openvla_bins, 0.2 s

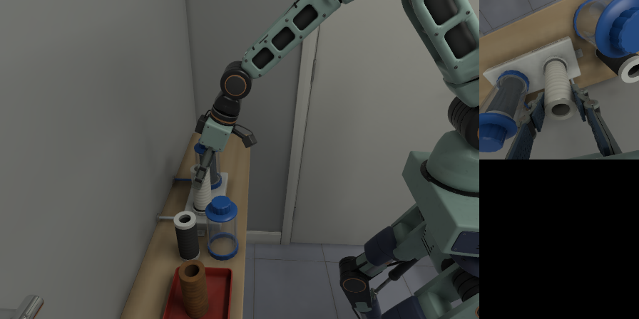R -102 42 785, -35 76 56, -16 54 -83, 47. Base. Camera 611, 0 -84 -55

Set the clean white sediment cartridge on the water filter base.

128 135 132 128 128 128 69 128 128 128
